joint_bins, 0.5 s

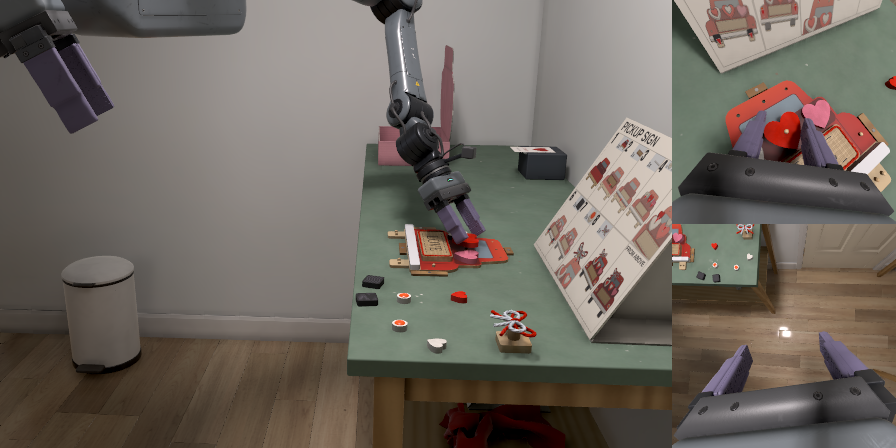R joints 44 111 -45 133 -54 16 -99, 353 -401 361, 32 30 -90, 70 -71 1, 94. L joints 54 72 -115 105 13 -26 -97, 427 379 39, 64 -10 -76, -17 -99 0, 49. Torso joints 689. Camera 953 -817 456, -55 78 -30, 82 58 0

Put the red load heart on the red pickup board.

128 128 128 128 128 128 128 255 125 125 127 123 133 130 128 105 128
